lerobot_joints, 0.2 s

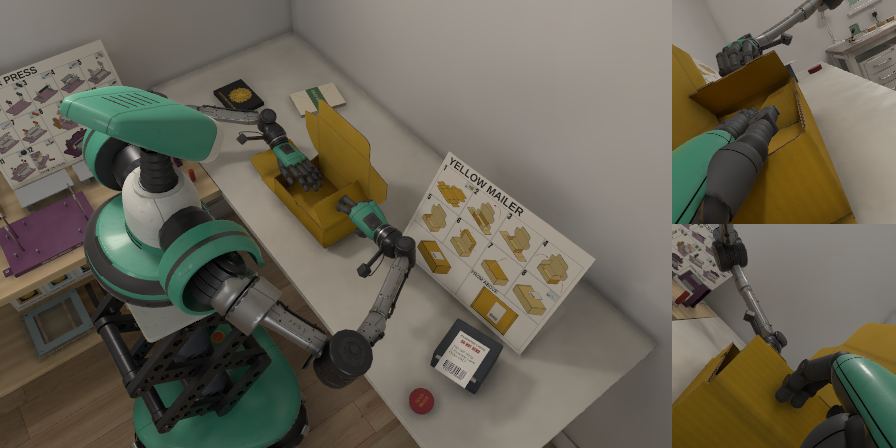R joints 50 59 -57 97 147 -57 -101, 459 -106 890, 10 66 -74, -12 75 65, 62, tips 15 10 124, 23 85 125, 6 89 125, -10 40 66, -21 39 60. L joints 50 57 -62 90 136 -61 -81, 430 130 808, -17 -49 -85, -11 87 -48, 28, tips 50 -106 74, 27 -143 97, 4 -153 102, -18 -145 98, -40 -121 87. Torso joints 222. Base. Camera -102 -839 2061, 35 50 -79, 81 -58 -1
{"right_j1.pos": 50.5, "right_j2.pos": 59.4, "right_j3.pos": -56.9, "right_j4.pos": 96.6, "right_j5.pos": 147.4, "right_j6.pos": -56.9, "right_j7.pos": -100.5, "right_grip.pos": 65, "right_thumb_x.pos": 15.1, "right_thumb_y.pos": 9.6, "right_thumb_z.pos": 124.4, "right_index_x.pos": 23.4, "right_index_y.pos": 84.7, "right_index_z.pos": 125.4, "right_middle_x.pos": 5.9, "right_middle_y.pos": 89.3, "right_middle_z.pos": 125.2, "right_ring_x.pos": -10.0, "right_ring_y.pos": 39.9, "right_ring_z.pos": 66.1, "right_little_x.pos": -21.3, "right_little_y.pos": 38.8, "right_little_z.pos": 60.1, "left_j1.pos": 50.0, "left_j2.pos": 57.2, "left_j3.pos": -62.1, "left_j4.pos": 90.4, "left_j5.pos": 136.4, "left_j6.pos": -61.3, "left_j7.pos": -81.1, "left_grip.pos": 29, "left_thumb_x.pos": 49.6, "left_thumb_y.pos": -105.6, "left_thumb_z.pos": 74.2, "left_index_x.pos": 26.7, "left_index_y.pos": -143.3, "left_index_z.pos": 96.7, "left_middle_x.pos": 3.8, "left_middle_y.pos": -153.1, "left_middle_z.pos": 102.0, "left_ring_x.pos": -17.5, "left_ring_y.pos": -144.6, "left_ring_z.pos": 97.8, "left_little_x.pos": -39.8, "left_little_y.pos": -121.3, "left_little_z.pos": 86.9, "t1.pos": 222.0, "forward.pos": 0.0, "left.pos": 0.0, "turn_left.pos": 0.0}

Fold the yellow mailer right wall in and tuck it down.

{"right_j1.pos": 48.6, "right_j2.pos": 57.4, "right_j3.pos": -55.7, "right_j4.pos": 99.0, "right_j5.pos": 144.3, "right_j6.pos": -53.7, "right_j7.pos": -98.5, "right_grip.pos": 57, "right_thumb_x.pos": 15.2, "right_thumb_y.pos": 13.6, "right_thumb_z.pos": 124.4, "right_index_x.pos": 23.4, "right_index_y.pos": 79.8, "right_index_z.pos": 125.4, "right_middle_x.pos": 5.9, "right_middle_y.pos": 84.3, "right_middle_z.pos": 125.2, "right_ring_x.pos": -10.5, "right_ring_y.pos": 40.3, "right_ring_z.pos": 66.9, "right_little_x.pos": -20.6, "right_little_y.pos": 38.8, "right_little_z.pos": 60.3, "left_j1.pos": 49.4, "left_j2.pos": 55.9, "left_j3.pos": -62.6, "left_j4.pos": 88.1, "left_j5.pos": 137.0, "left_j6.pos": -62.3, "left_j7.pos": -81.3, "left_grip.pos": 28, "left_thumb_x.pos": 49.9, "left_thumb_y.pos": -105.9, "left_thumb_z.pos": 74.3, "left_index_x.pos": 26.8, "left_index_y.pos": -144.1, "left_index_z.pos": 95.8, "left_middle_x.pos": 3.9, "left_middle_y.pos": -152.5, "left_middle_z.pos": 102.5, "left_ring_x.pos": -17.7, "left_ring_y.pos": -144.6, "left_ring_z.pos": 98.3, "left_little_x.pos": -40.5, "left_little_y.pos": -121.3, "left_little_z.pos": 86.4, "t1.pos": 221.3, "forward.pos": 0.1, "left.pos": 0.1, "turn_left.pos": 0.0}
